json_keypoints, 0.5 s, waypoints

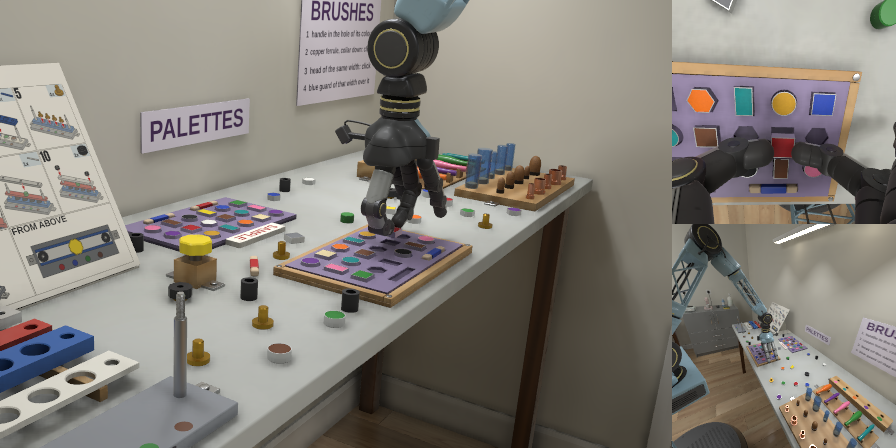R 617 35 33, -2 -5 -100, -32 -94 5, 16, tips 0 -22 158, 30 116 164, 0 18 160, -30 115 164. Camera 489 1177 375, 18 -94 -29, -98 -21 6
{"arm": {"points": [619.3, 40.9, 152.9, 622.6, 52.4, 32.1, 610.9, 18.1, 34.0], "thumb": [0.0, -22.1, 158.1], "index": [30.3, 115.7, 164.4], "middle": [0.0, 17.5, 160.4], "ring": [-30.3, 115.4, 164.4]}}

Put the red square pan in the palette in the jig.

{"arm": {"points": [620.1, 41.1, 138.9, 622.7, 50.6, 18.1, 612.0, 19.6, 20.0], "thumb": [0.0, -20.5, 157.5], "index": [30.3, 116.0, 164.3], "middle": [0.0, 15.5, 160.0], "ring": [-30.3, 115.7, 163.8]}}
